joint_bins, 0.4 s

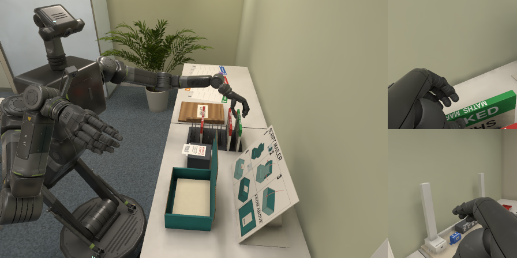R joints 58 41 -9 136 27 -105 80, 462 -268 489, 75 33 -57, 62 -66 43, 96, tips 15 -12 123, 21 106 124, 4 106 125, -13 107 122, -28 104 102. L joints 53 49 -28 59 61 -51 17, 648 492 169, 27 -27 -93, -92 -35 -16, 27, tips 15 -26 125, 21 -68 125, 4 -68 125, -13 -68 122, -27 -70 109. Torso joints 327. Base. Camera 827 -668 877, -29 76 -58, 92 38 4

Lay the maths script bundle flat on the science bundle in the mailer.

128 128 128 128 128 128 128 255 128 128 128 128 128 128 128 128 128 128 128 128 128 128 128 122 125 129 123 129 136 124 50 128 124 127 127 130 127 128 129 128 128 130 128 128 130 128 128 128 128 128
